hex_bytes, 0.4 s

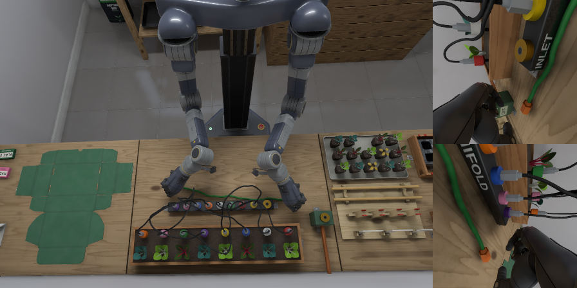R -265 1092 261, -70 68 23, -25 8 -97, 19, tips 16 23 107, 17 71 108, 6 44 74, -10 40 66, -21 39 59. L 279 1085 191, 73 68 2, 4 -7 100, 19, tips 17 -23 107, 17 -71 108, 6 -43 74, -10 -40 66, -22 -39 59. Base. Camera 1143, -5 93 37, 100 5 0

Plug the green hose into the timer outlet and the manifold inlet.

9567DA92087B80A86BCBF80080080080080080080080080080080080080080080098F7D89487E77FF7F0CC7800800800800800800800800800800800800800800800800800800
